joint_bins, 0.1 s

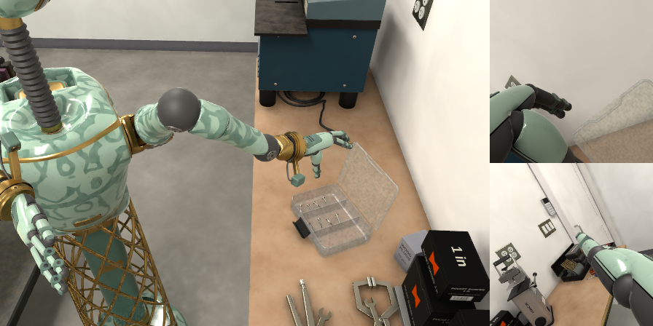R joints 139 42 81 142 48 62 -2, 365 12 396, 38 89 -24, 92 -39 1, 23, tips 47 87 63, 22 118 85, 3 128 86. L joints 135 -1 -56 121 54 22 5, 274 540 232, 4 53 -85, 7 -85 -53, 81, tips 13 10 103, 18 -89 104, 3 -90 105. Torso joints 784. Camera 781 41 856, -64 35 -68, 47 88 0

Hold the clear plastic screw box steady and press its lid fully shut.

128 128 128 128 129 128 128 76 128 128 128 128 128 128 128 128 128 126 129 138 129 122 146 130 255 128 128 128 128 128 128 128 128 128 128
